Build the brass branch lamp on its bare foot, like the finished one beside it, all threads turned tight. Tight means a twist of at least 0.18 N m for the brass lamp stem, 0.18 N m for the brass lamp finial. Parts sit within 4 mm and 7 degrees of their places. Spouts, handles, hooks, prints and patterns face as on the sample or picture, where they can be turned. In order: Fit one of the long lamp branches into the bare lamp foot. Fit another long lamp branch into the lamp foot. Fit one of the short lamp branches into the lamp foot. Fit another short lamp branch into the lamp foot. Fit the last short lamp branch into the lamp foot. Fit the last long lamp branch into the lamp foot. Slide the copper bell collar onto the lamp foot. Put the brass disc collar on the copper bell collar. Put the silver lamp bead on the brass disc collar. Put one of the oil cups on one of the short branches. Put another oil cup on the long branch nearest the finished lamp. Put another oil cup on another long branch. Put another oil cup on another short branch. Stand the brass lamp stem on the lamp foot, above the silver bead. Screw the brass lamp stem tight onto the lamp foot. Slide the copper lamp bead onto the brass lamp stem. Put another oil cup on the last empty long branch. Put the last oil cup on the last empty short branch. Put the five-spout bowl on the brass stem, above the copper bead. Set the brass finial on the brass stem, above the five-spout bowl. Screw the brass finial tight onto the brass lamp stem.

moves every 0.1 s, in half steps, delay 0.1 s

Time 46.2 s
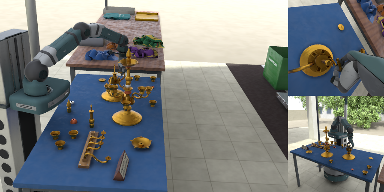C525 R476698744519584449486554583000t517539604i519551606m507544566e421611682

R521494510505502497500t501507497i502493496m500500497
R519494512505504495500t501502499i502497498m500500497
R515492513507504494500t500498501i501501501m500500497
R508494508m500501500
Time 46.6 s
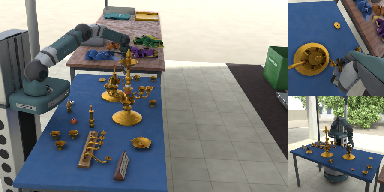C525 R481697746520585451490551585000t517540604i521550606m507544563e422613682

Rm500500502
Rt501501499i500498498m500499504
Rt502508496i501492495m500499504
Rt502513492i502488491m500500501
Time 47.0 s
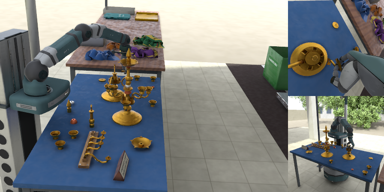C525 R481697747521585452491550586000t517539604i521551607m507544565e423613682

Rm500501498
Rt501508496i502493495m500500497
Rt501503498i502497498m500500497
Rt500498501i501502501m500500497
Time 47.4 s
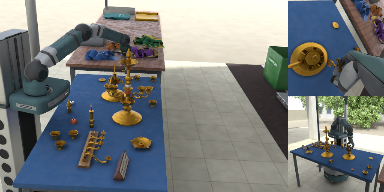C525 R481697747521585452491550586000t517540604i520550606m507544564e423613682

Rt500497501m500501499
Rm500500502
Rt500501499i500498498m500499505
Rt501509495i501492494
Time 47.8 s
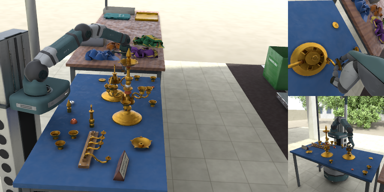C525 R481697747521585452491550586000t517538605i521552607m507545563e422613682

Rt502515492i502487491m500500501
R498498502500502500500t502513493m500501498
R496496509504506499500t502509496i503492495m500500497
R492494518508510498500t501504498i502495497m500500497
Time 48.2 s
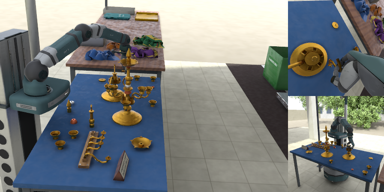C525 R481697748520586452492550586000t517540604i519551606m507544565e423613682

R485490532514518497500t501500500i501499500m500500497
R477486546518526496500m500501499
R474484551520528498500i499500500m500500502
R472486551522530497500m500500504
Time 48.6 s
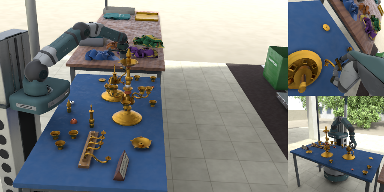C525 R477695756516590459507541591000t518539605i521551607m507545562e420611683

R465490545524532499500m500499504
R454494535525532503500t500501500i500498499m500500503
R444500525524530505500t501507496i501493495m500500502
R442506517522530507500t502513493i503488492m499500500
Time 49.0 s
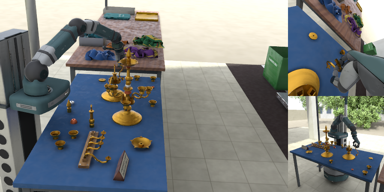C525 R469693765507596473529524593000t518539605i520551607m507544566e415606683

R439508511523530509500t502511494i503489493m500500497
R441510509523528509500t501507496i502493495
R440512507521526510500t500503499i501497498m500500497
R444514504519524510500t501500500i501499499m500501497
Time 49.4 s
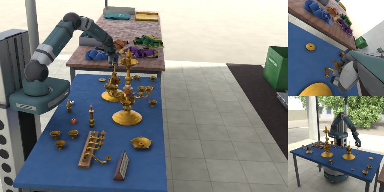C525 R455696768496599489548512587000t517539605i519551607m507544564e409598681

R449518499517520511500t501500500m500501500
R456518495514516509500m500500503
R457520493512512508500t500501500m500499504
R459520493510512508500m500499504
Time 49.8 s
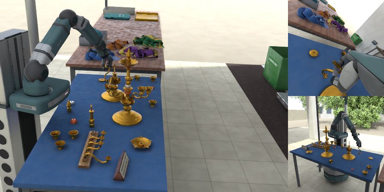C525 R445700768488599502560505580000t518539605i520551607m507545564e404594680

R461520492510512508500
R461520492512512508500i500501500
R459520493512510508500i500499499
R463518492510510508500i500498499
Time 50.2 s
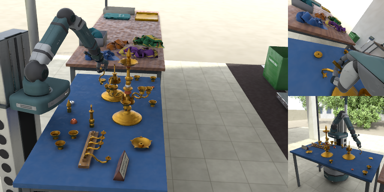C525 R436705767483598512566503575000t518539605i520552607m507544567e401592679

R470516494508508508500t501505498i501494497m500500501
R479510497505506505500t501509495i502490494m499500500
R489504498t500505498i500495497m500500497
Rt500501500i499500500
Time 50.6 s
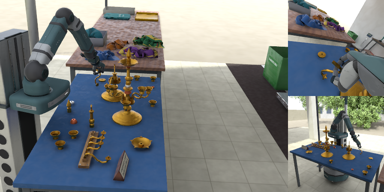C525 R430708766479596518570502571000t517540605i519550607m506544567e399592680

Rt501500500i500501500m500501498
Rt501499500m500500501
Rm500500502
Rt500500499i501499499m500500503
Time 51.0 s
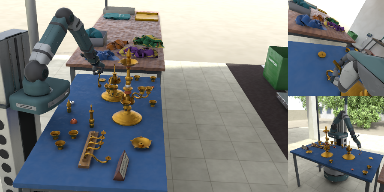C525 R430708766479596518570502571000t518539605i519552608m506544565e399592680

Rt500505498i501496497
R500500502t501510494i502491493m500500501
Rt502514492i503487491m500500498
Rt502508495i502492494m500500497
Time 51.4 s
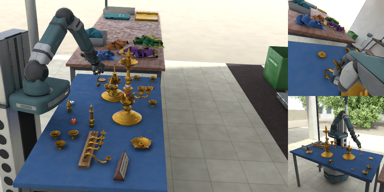C525 R430708766479596518570502571000t517541604i519551607m506544567e399592680

Rt501503498i501496498
R500498498t501499500i501501500m500500497
Rt501498500m500501498
Rt500499500m500500501
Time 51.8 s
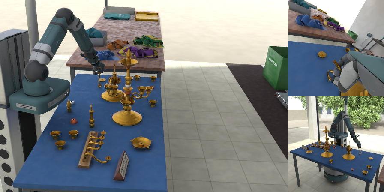C525 R430708766479596518570502571000t517540605i520552607m507544563e399592680

Rm500500503
Rt500503499i500497498m500499504
Rt501509495i501491494
Rt502514492i502487491m499500500
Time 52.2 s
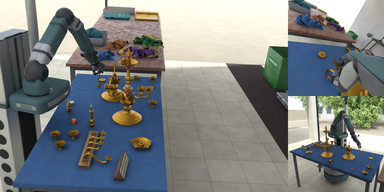C525 R430708766479596518570502571000t517540604i520552607m507544566e399592680

R498500498t502510495i502491494m500500497
R495506495t501505497i502495497
R492512493t501500500i501499500m500500497
R490518492502500502500t500498501i500502501m500501498
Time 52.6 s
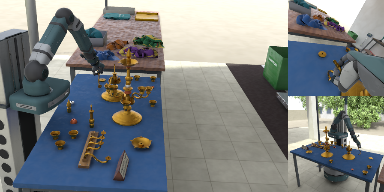C525 R429709766479596518570502571000t517541604i521551606m506544564e399592680

R487518488m500501501
R485516487i499501500m500500503
R480514486t501504498i501496497m500499504
R478512482500500502500t502510494i502490493
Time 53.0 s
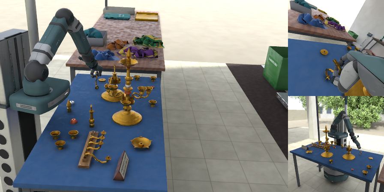C525 R426712763478596519570501571000t517539605i520553608m506545565e399593681

R475510479500500502500t502514492i502487491m500500499
R474512477t502510494i502491494m500500497
R475512479500498502500t501506497i501493496
R475512481t501501499i501498499m500500497
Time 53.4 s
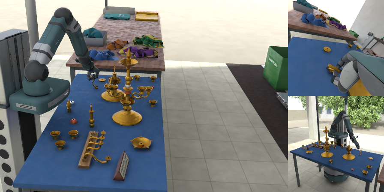C525 R421715759477595519570502572000t517540605i519551607m506544564e397592681

R475514481500500502500t501505498i501495498m500501498
R475516481500500502500t502511494i503490494m500501500
R475518481t502514492i503487491
R477518480500500502500
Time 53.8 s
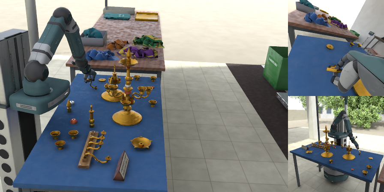C525 R416719755476595520569503572000t517540605i519551607m506545562e396592681

R478518482500500502500t503515491
R478520482
R480520484500500502500i503486490
R480522484t503513493i503488492
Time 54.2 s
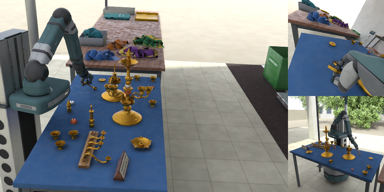C525 R411723751474595520569503572000t517540605i519551607m506545563e395593683

R483522487t502508496i502492495m500500499
R485522489500500502500i502492496
R485524489t502507497i502493496
R487524488t502508496i502492495
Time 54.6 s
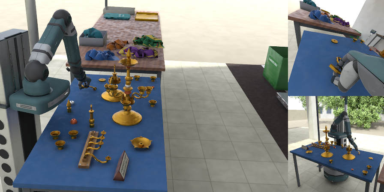C525 R407728748473594520569504572000t517540606i519551608m506545562e395595685

R490522490t502509495i502491494m500500501
R490522494500498500500t502510494i500491493
R493520495t502512493i502489492
R495514497t503513492i503488491
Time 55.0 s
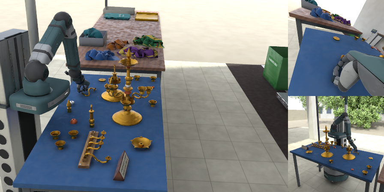C525 R405733746473594520568504573000t517541606i519550608m506545563e395599688

R498510498t503514491i503486490
hold
Rt503511493i503489492m500501498
R500500498t502506496i502493495m500501497
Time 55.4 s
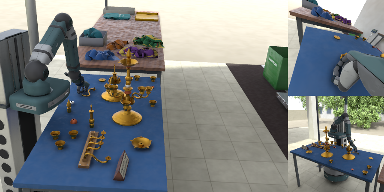C525 R405735746473594520568504573000t517541606i519550608m506545563e395601689

Rt501502498i501498498
R500496500t501499499i501500499m500500501
R500484500m500499504
R505478497500498498500i500500499m500498505
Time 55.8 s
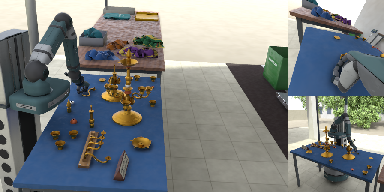C525 R405734746473594520568504573000t517540605i520551607m506546561e395600689

R520480489495490489500m500499505
R535486484490482482500
R550494477486476474500m500500502
R556498473485472470500t500501500m500500502
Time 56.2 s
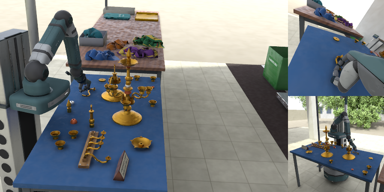C525 R411731743481597513561502579000t517539605i520552607m506544566e396596685

R558498473486472472500
R550502477487476476500
R533510482490482484500i500499500
R518518490496490491500
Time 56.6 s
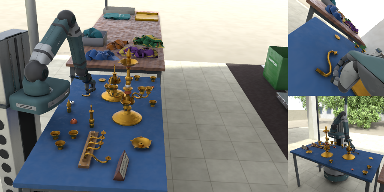C525 R422731737498600501544500590000t517540605i520552607m506544568e401595682

R507522496499496496500i500498500
R498520500500500500500
R487514505501502504500t501502500
R477506509504506507500
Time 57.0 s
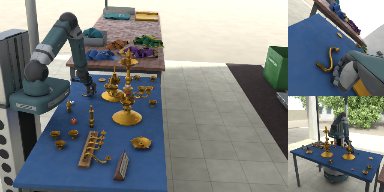C525 R423735737500600500542500591000t517539605i519551608m506544568e403599684

R471502508506510511500
R471500508505514513500
R474500510505516515500
R472500514507516515500
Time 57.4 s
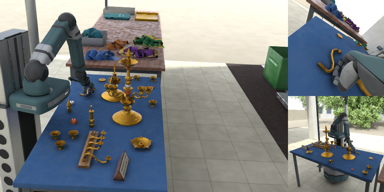C525 R417736739492600504549501587000t517540606i519551608m506544568e401599686

R472500514505514515500
R475500516505514515500
R477500517505514515500
R480500519505514515500
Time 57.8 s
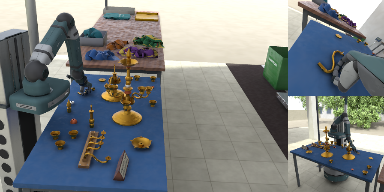C525 R411736742482598510559503581000t517540606i519551608m506544568e398600688

R480500523505516515500
R480500523505514513500
R484496520505512511500
R491488514504510509500t500500499i500499499
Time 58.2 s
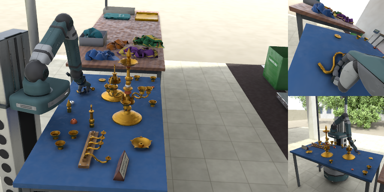C525 R407736747473595516567507574000t517540606i519551608m506544568e396601689

R498476509500504502500t500496501i500505500m500500502
R506472507497492495500t500491501i499511500
R514478517494478483500t500490500i498514500m500501503
R521484530490464474500t500492500m500500502
